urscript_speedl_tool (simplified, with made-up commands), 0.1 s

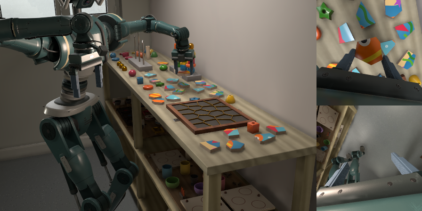R -236 337 1140, 0 100 0, -44 0 -90, 110. L 122 482 1889, 6 98 19, 95 0 -32, 70. Base. Camera 597, -1 33 94, 100 3 0

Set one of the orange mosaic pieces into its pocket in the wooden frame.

right: speedl(in_tool([0.000, 0.000, 0.000, 0.00, 0.00, 0.00]), a=5)
right: rq_move(0)
left: speedl(in_tool([0.000, 0.000, 0.000, 0.00, 0.00, 0.00]), a=5)
left: rq_move(100)
set_base([0.139, -0.139, 0.01])
